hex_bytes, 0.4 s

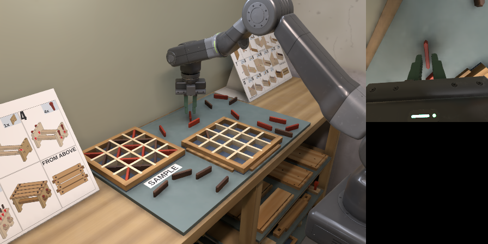R 21 527 1126, -1 100 0, 100 1 3, 18. Base. Camera 575, -1 46 89, 100 1 0

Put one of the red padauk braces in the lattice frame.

8047FB8D67F87FB813D68800800800
